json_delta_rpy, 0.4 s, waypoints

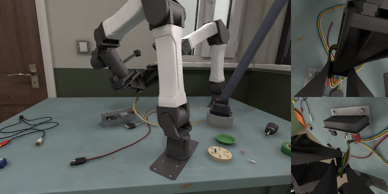R 297 131 141, 9 78 -62, -29 -58 -76, 16. L 296 142 139, -28 -48 -83, -95 26 17, 31. Camera -74 677 262, 53 -81 -25, -84 -55 2

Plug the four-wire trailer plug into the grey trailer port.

{"right": {"position": {"x": -7.3, "y": -14.5, "z": 5.2}, "rotation": {"roll": -0.5, "pitch": 0.4, "yaw": 0.3}, "grip": 0.37}, "left": {"position": {"x": -0.3, "y": 0.0, "z": 0.4}, "rotation": {"roll": 0.0, "pitch": -0.2, "yaw": 0.1}, "grip": 0.28}}
